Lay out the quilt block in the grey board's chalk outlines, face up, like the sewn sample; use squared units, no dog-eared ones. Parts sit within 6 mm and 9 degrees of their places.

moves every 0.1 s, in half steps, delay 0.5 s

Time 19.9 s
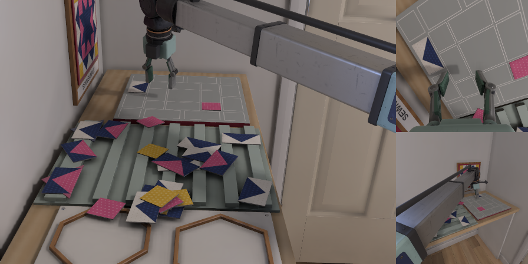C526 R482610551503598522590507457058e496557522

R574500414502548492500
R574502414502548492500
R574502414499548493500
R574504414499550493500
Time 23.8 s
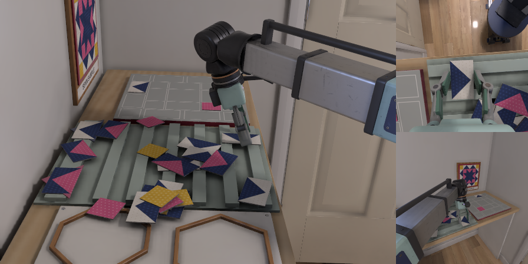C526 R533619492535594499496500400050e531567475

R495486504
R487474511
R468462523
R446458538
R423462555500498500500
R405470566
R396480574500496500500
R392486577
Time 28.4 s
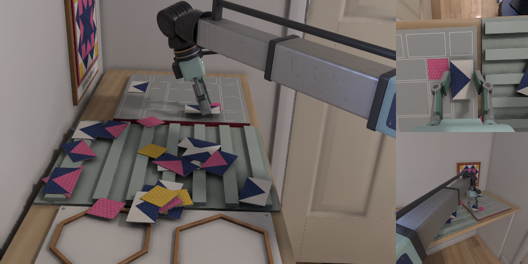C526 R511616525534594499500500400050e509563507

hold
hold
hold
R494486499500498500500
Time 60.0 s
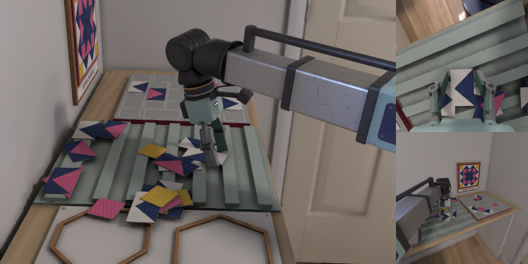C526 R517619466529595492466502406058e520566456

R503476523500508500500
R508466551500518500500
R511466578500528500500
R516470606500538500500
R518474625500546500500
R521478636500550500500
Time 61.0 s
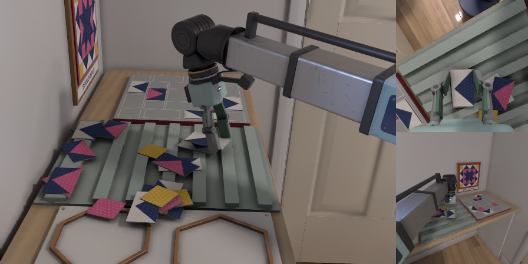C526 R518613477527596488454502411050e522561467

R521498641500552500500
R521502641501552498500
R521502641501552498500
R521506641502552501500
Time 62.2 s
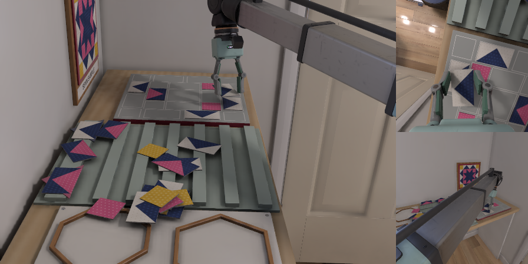C526 R527611544508595471403502476050e535558539

hold
R501504503
hold
hold
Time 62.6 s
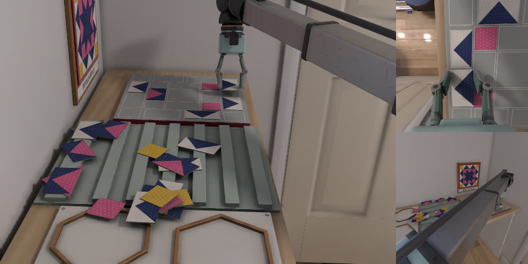C526 R530615563501595470400501500050e541562558

hold
hold
R500508500498498499500
R501514498497496501500
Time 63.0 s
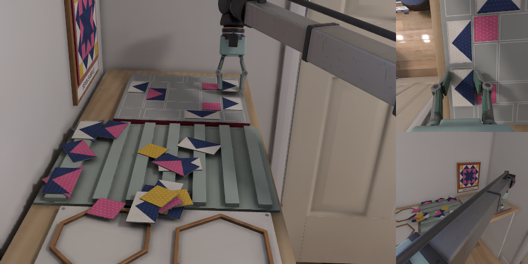C526 R530616564500596471400501502050e541563559

R501518498
R501514498497498501510
R500508500498500499508
hold
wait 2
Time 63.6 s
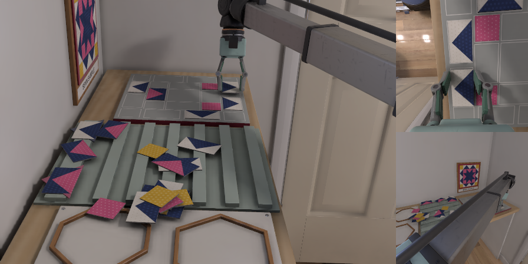C526 R530618564501595470400501501050e541564559

hold
R497490489
R493478475500502500500
R484468447497506501500
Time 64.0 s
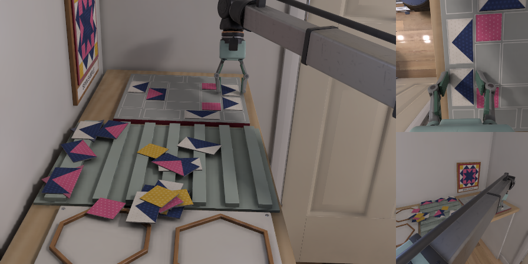C526 R530619564501595469400501501058e541566560

R477466420496510500500
R467468392491514500500
R462472373491516500500
R459476362488518500500
R458480356490518501500
R457484353488518500500
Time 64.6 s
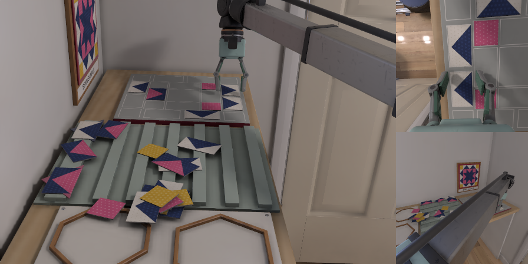C526 R529616560501595468400501502058e540562554

R457486353490518501500
R457488353487520502500
R456488355489520503500
R456490355489520503500
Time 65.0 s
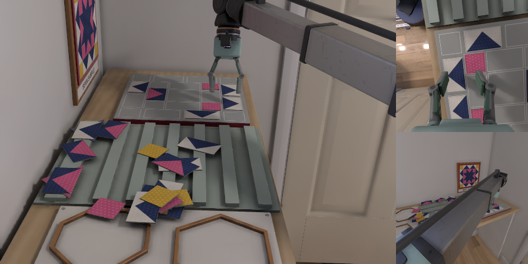C526 R524612543498594465401502510058e537560541

R456492355489518503500
R457494353489518503500
R457496353489518503500
R457496353489518503500
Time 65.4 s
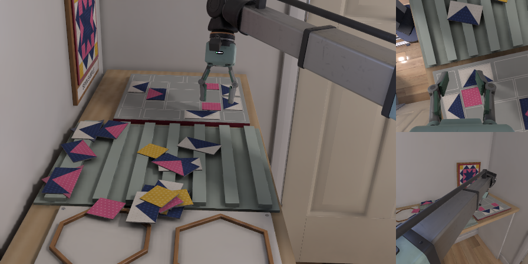C526 R517609519494591460402502520058e534559521

R456498355489520503500
R456498355489520503500
R454500354489520503500
R457502353488518505500
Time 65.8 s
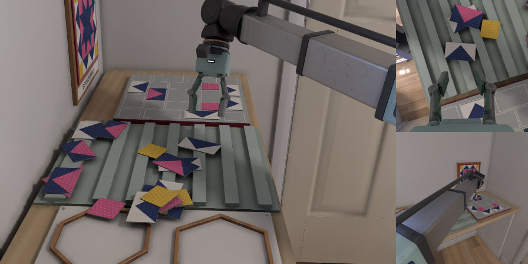C526 R510608496488589456405503530058e532559501

R457504353490518506500
R456506355490518506500
R457508358490518506500
R461512374491516504500
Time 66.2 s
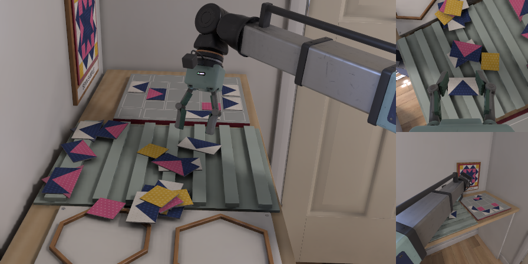C526 R503607469482586452409504541058e530561476

R470514395493514505500
R479516428
R486514455496506502500
R492510477
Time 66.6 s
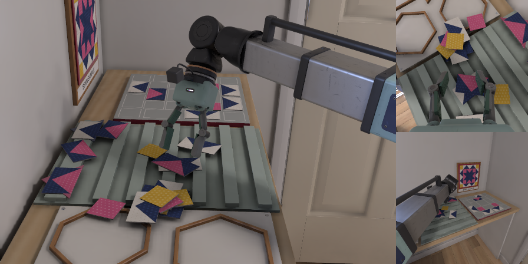C526 R496608445475583450413504550058e529563456

R498506492
hold
R500502500
hold
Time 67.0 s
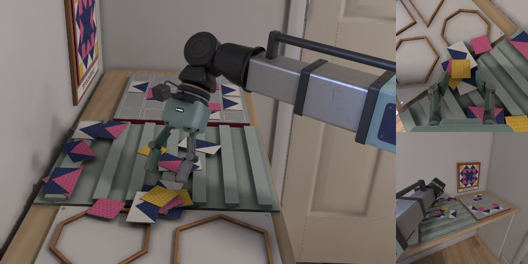C526 R491610429469580449417504556058e529566444

hold
hold
R498508499
R498516499500502500500
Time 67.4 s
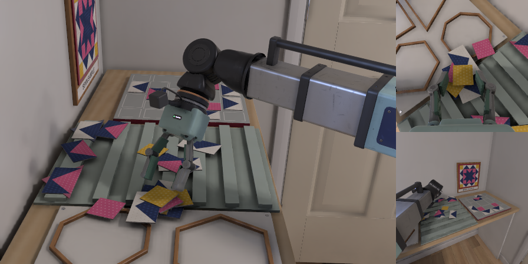C526 R490611427469580448418504557058e529567443

R497520498
R498520499
R498516499
R499512502
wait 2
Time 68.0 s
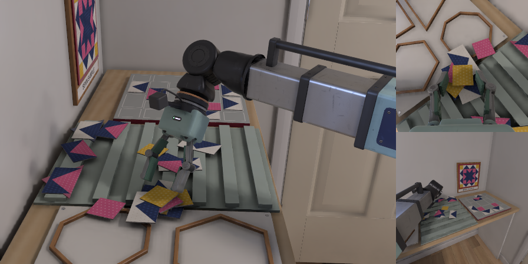C526 R490613427468580448418504557058e529569443

hold
hold
R500500500500500500489
hold
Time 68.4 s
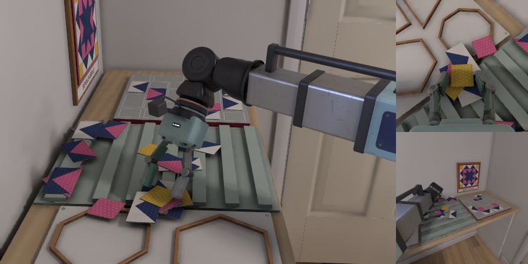C526 R490615427468579448418504557058e529571443

hold
hold
hold
R500500500500500500496
hold
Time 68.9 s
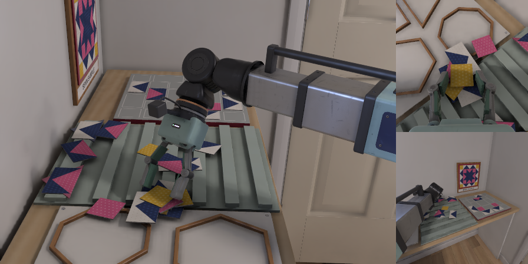C526 R490616427468580448418504557054e529571443

hold
R499490511502502501500
R497480526502504501500
R492472555500510500500
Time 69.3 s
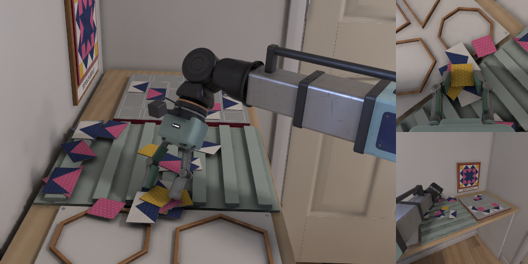C526 R490616427468580448418504557050e529571443

R488472583499514502500
R484476613499520502500
R482478633499522502500
R480482645499524502500
R479486649502526501500
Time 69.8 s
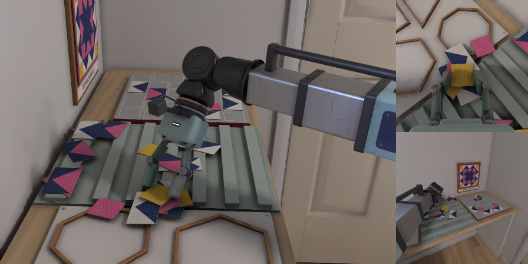C526 R490614429467580449419504558050e529569445

R479490649502526501500
R481492650502526501500
R481494650501526503500
R480494652501526503500
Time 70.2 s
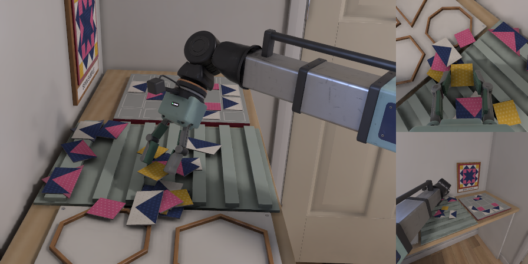C526 R487610447461579452425504566050e528566461

R480496652501526503500
R480498652500526500500
R480500652500526500500
R481500650502526501500
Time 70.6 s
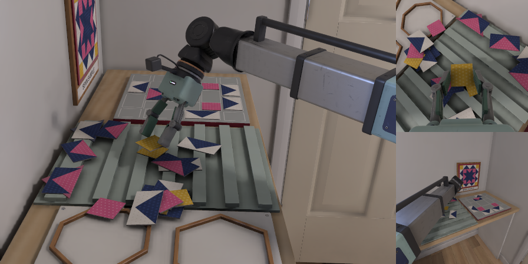C526 R484608468456579458434503575050e527565475

R481500650502526501500
R481500650501526503500
R480502652501526503500
R480504652501526503500
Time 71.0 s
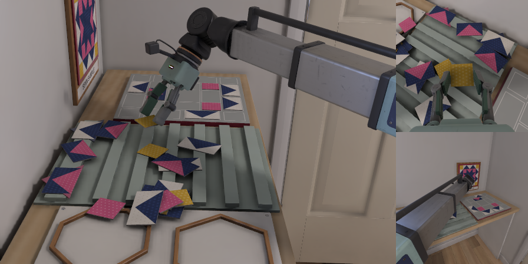C526 R480607492449578464445503584050e526564494

R480506652502526501500
R481506650502526501500
R481508650502526501500
R481508650502526501500
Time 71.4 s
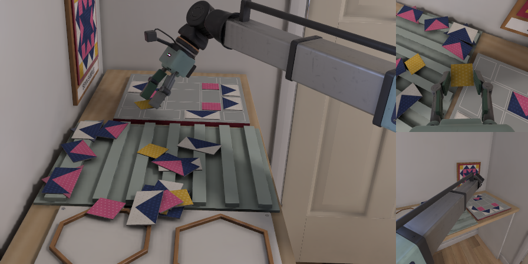C526 R476607519444578473459502591050e524564517

R481510650502524501500
R481512650502524501500
R483514651502526501500
R480518648502526501500
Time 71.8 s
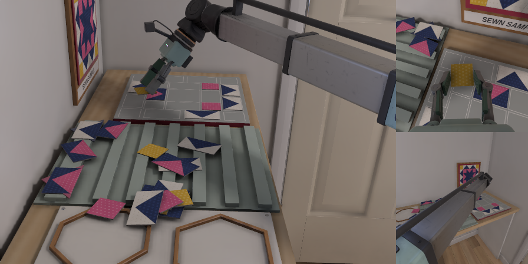C526 R473608541440578481471502596050e522565531

R483520631502524501500
R486520609502518501500
R492518574502512501500
R495516545502508501500
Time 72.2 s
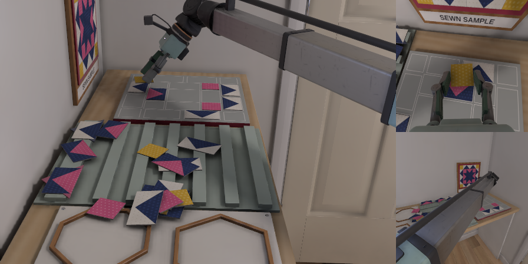C526 R470610565438577489484501599050e519566550

R497512521
hold
hold
R500502500
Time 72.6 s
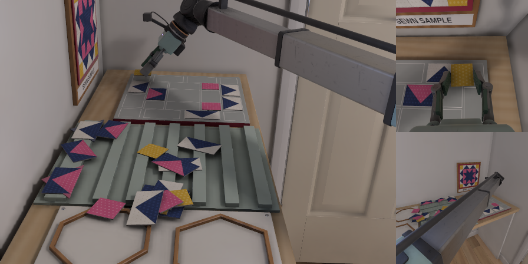C526 R467613588436577498498501600050e516570569

hold
hold
hold
R496506500
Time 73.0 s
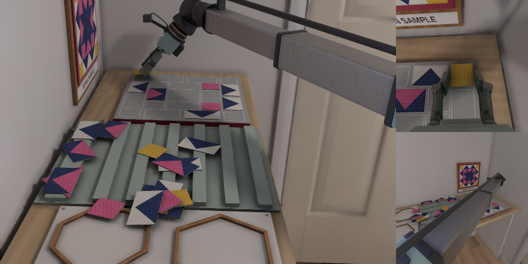C526 R466615593436577501501500600050e515571571

R494512499497500501500
R493516501
R496516500
R497512501
R498510499500502500510
R498506499500502500508
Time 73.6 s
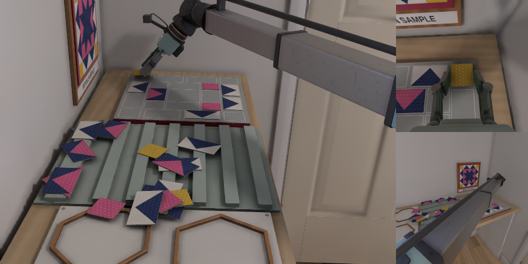C526 R466616592436577500501500600050e515572571

hold
R500500500
hold
hold
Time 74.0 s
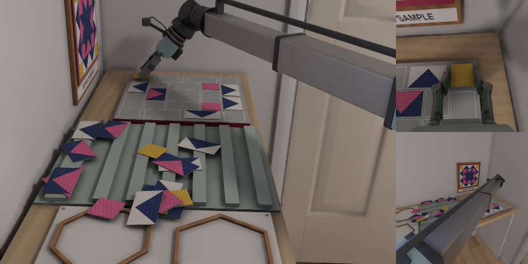C526 R465618592436577500501501600050e515574571

R502488488500496500500
R502478471499492497500
R503470442500486496500
R506470413498480495500
R508474385499474493500
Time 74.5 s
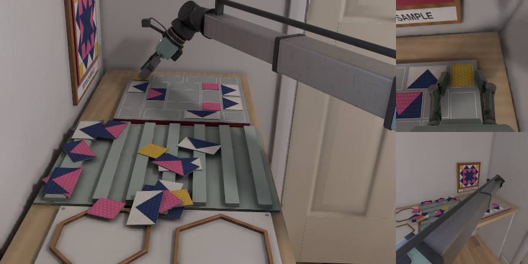C526 R465618592436577500502501600058e514574571

R513476365499468493500
R512480353500464491500
R513482348500464491500
R512486346500464491500
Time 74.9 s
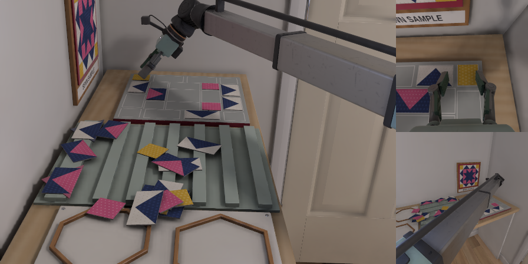C526 R465615587437578497497501600058e515572569

R514488347500464491500
R514490347500462491500
R512492346502462492500
R514492347503462490500
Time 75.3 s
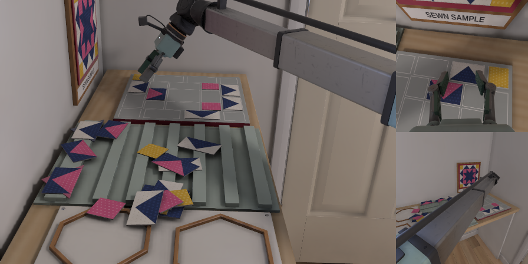C526 R467611566442580487480501598058e515567555

R512494346503464490500
R514494347503464490500
R514496347502464492500
R514496347504462493500
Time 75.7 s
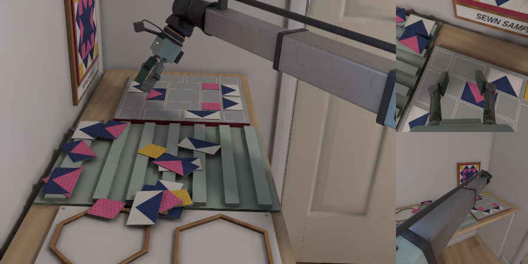C526 R470609541449583477461502592058e514564537

R514498347504462493500
R511498347505462491500
R513500348505464491500
R514498347504464493500
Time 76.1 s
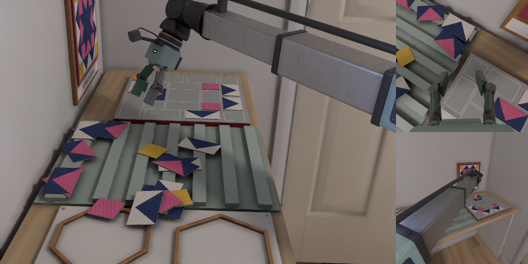C526 R472608514460586469441502581058e511561513

R514500347506464494500
R514500347506464494500
R513502348507464495500
R513502348506464494500
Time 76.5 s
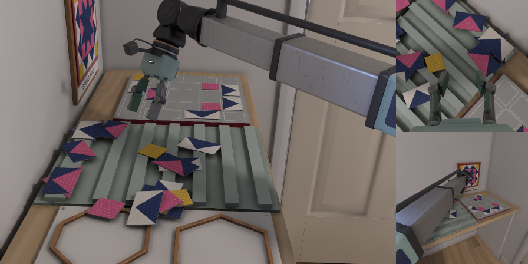C526 R475608489471589464426503567058e509559492

R513504348507462495500
R513506348507462495500
R514508347507462495500
R513508348507464495500
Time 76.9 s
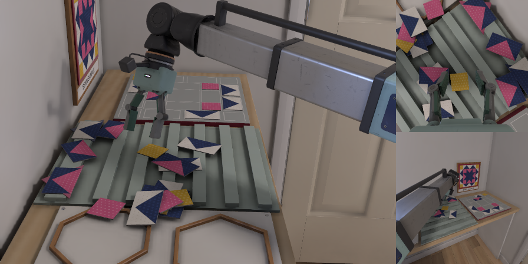C526 R477608467480591462415504553058e508559476

R513510351506466497500
R512512369506468497500
R511516391505474498500
R507516423503482499500
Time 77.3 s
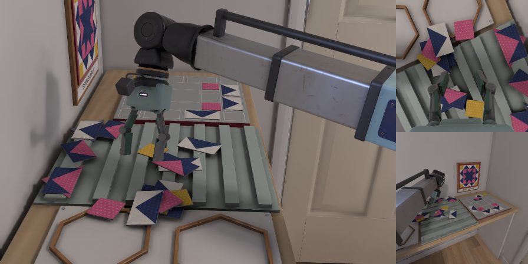C526 R480609440492593464405504532058e506558448

R504514452503488499500
R502510476500494500500
R500506491
hold
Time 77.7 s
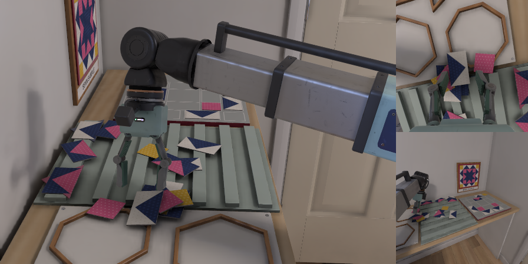C526 R482610420499594467402505517058e505559431

hold
hold
hold
hold
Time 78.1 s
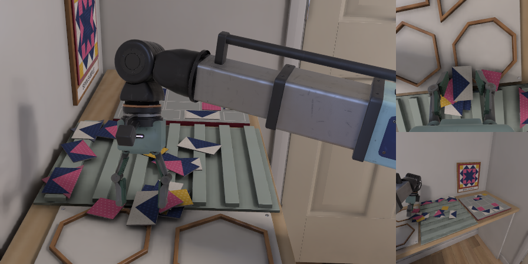C526 R482613412502595468401505510058e505561421

R499508497501500498500
R499516497
R499522497503500499500
R501522498
R501518498
R500514500
hold
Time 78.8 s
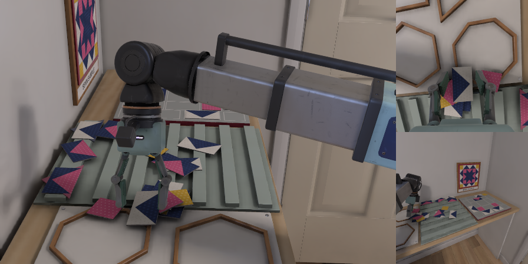C526 R482614412502595468401505510058e504562421

hold
hold
hold
R500500500500500500489
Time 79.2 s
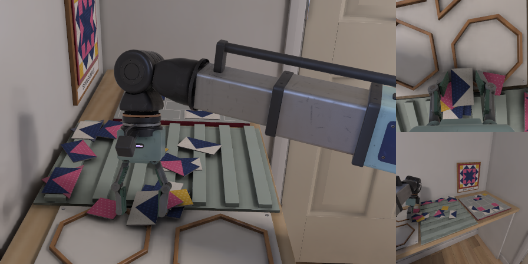C526 R482617411502595469401505510058e505564420

hold
hold
hold
hold
hold
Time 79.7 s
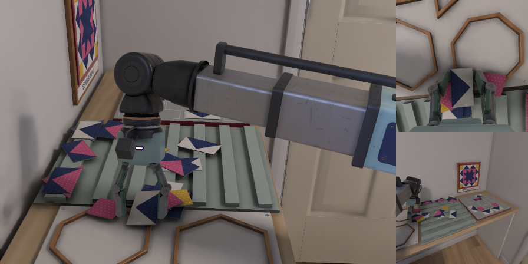C526 R482617412502595469401505510058e505565420

R501500498500500500511
hold
hold
R500500500
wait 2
R500496500
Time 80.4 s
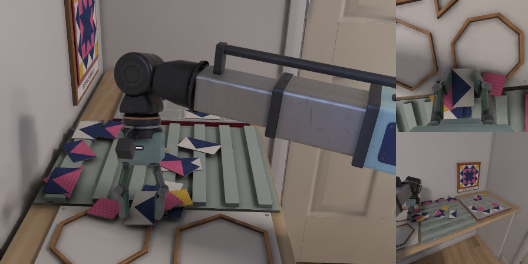C526 R482617411502595469401505510047e505565420

R500488500
R500480500
R500476500
R500476500
R500482500
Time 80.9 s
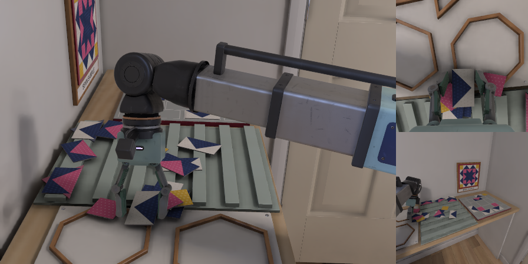C526 R482617411502595469401505510058e505565420

R500488500
R500494500
hold
hold
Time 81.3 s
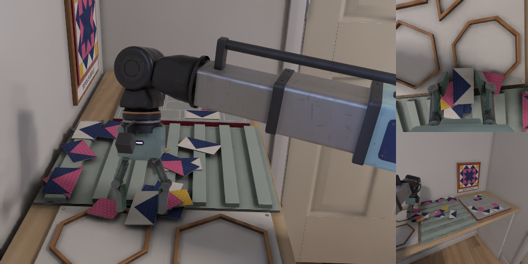C526 R482614411502595469401505510058e505562420

hold
hold
hold
hold
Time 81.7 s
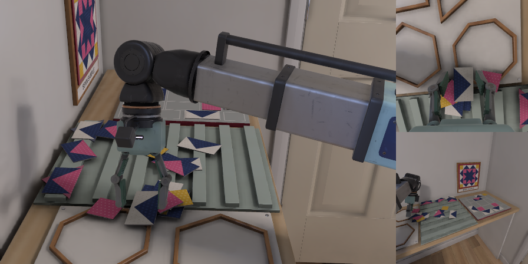C526 R482612411502595469401505510058e505560420

R497510501502502497500
R496518500503502495500
R496526500
R497526501502500497500
R499520502
R499514502501500498500
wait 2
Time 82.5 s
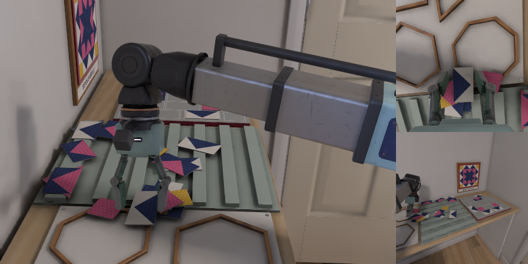C526 R482615411504595470401507511058e503562420

hold
hold
R500500500500500500489
hold
